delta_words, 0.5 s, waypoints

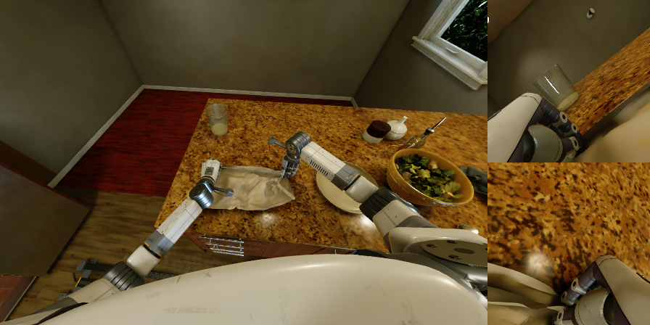R 189 666 431, -20 88 -42, 37 47 80, 0, tips 16 29 128, 21 44 124, 4 44 124, -12 47 122, -28 49 109. L -124 654 459, 5 81 59, -7 59 -81, 0, tips 20 -44 125, 24 -53 126, 7 -44 124, -10 -43 56, -22 -42 51. Base. Head -9 53. Camera 1597, 0 80 60, 100 0 0

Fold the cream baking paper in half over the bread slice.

R right 1 down 1 tipaway 0 open 3t498498500i500501500m500501501r500500500l500501500 L down 11 near 1 tipaway 0t497480492i497512496m498506497r500500500l501501500 B500500500 E499500
